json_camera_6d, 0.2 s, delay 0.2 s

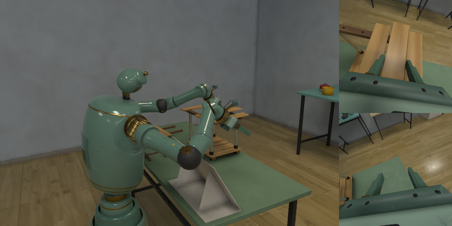R 352 82 1341, 81 50 32, 22 25 -94, 66. L 338 -23 1863, 66 57 49, 44 24 -86, 57. Base. Camera 828, -4 -96 -28
{"right": {"position": [0.352, 0.082, 1.341], "rotation": [0.548, -0.831, -0.097, 0.216, 0.252, -0.943], "gripper": 0.066}, "left": {"position": [0.338, -0.023, 1.863], "rotation": [0.610, -0.788, 0.088, 0.439, 0.243, -0.865], "gripper": 0.057}, "base": [0.000, 0.000, 0.000]}

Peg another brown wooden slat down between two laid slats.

{"right": {"position": [0.352, 0.082, 1.341], "rotation": [0.548, -0.831, -0.097, 0.216, 0.252, -0.943], "gripper": 0.066}, "left": {"position": [0.338, -0.017, 1.866], "rotation": [0.605, -0.791, 0.091, 0.439, 0.236, -0.867], "gripper": 0.047}, "base": [0.000, 0.000, 0.000]}
